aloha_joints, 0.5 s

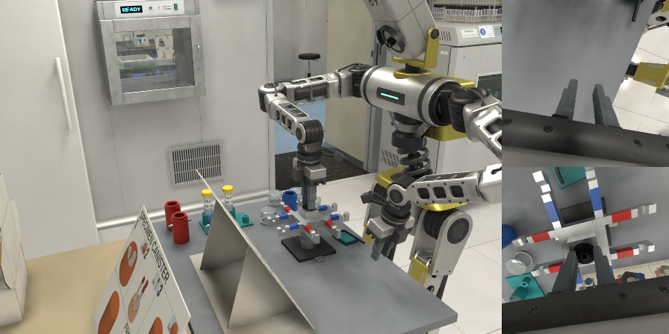R joints 84 17 -96 105 -98 84 -89, 366 -4 150, 0 0 -100, 4 100 0, 24. L joints 70 70 -110 134 -120 53 -14, 262 191 64, 3 -28 -96, -99 -11 0, 24. Torso joints 474. Base. Camera 959 1025 722, -35 -86 -36, -92 39 -3
[1.216, 1.221, -1.915, 2.347, -2.092, 0.927, -0.237, 0.22, 1.458, 0.297, -1.679, 1.829, -1.714, 1.459, -1.551, 0.22, 0.474, 0.000, 0.000, 0.000]

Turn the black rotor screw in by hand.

[1.216, 1.222, -1.915, 2.346, -2.092, 0.926, -0.238, 0.22, 1.454, 0.294, -1.675, 1.825, -1.716, 1.466, -1.449, 0.00, 0.474, 0.000, 0.000, 0.000]
